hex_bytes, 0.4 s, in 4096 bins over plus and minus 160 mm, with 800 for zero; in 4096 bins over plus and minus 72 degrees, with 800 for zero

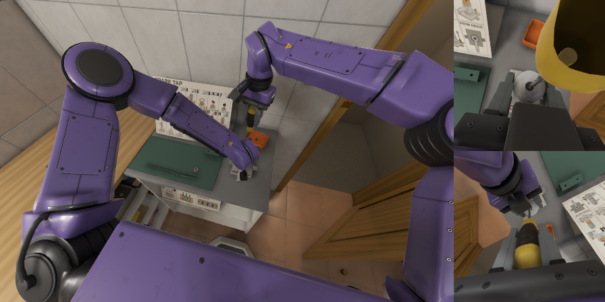R 82 349 377, 0 100 0, -83 0 55, 30. L 80 510 378, 17 74 65, 97 0 -26, 47. Base. Head 14 54. Camera 660, 0 81 58, 100 0 0

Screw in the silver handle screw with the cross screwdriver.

8008048967FE7FFB66C898008008008008008009D7800800800800800
